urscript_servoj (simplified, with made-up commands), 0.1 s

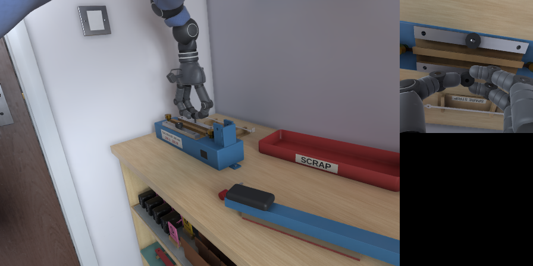R joints 125 7 -119 96 -63 31 86, 748 96 91, 0 0 -100, -2 100 0, 12, tips 0 -20 158, 15 14 160, -15 15 160. Torso joints 456. Camera 263 -570 339, 56 75 -35, 77 -62 -10
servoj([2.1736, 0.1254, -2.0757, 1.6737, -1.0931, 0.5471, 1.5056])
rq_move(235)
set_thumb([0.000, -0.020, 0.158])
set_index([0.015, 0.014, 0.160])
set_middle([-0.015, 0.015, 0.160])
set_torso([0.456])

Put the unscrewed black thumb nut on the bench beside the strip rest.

servoj([2.1761, 0.1193, -2.0791, 1.6423, -1.1027, 0.5645, 1.4887])
rq_move(255)
set_thumb([0.000, -0.016, 0.156])
set_index([0.015, 0.011, 0.159])
set_middle([-0.015, 0.010, 0.158])
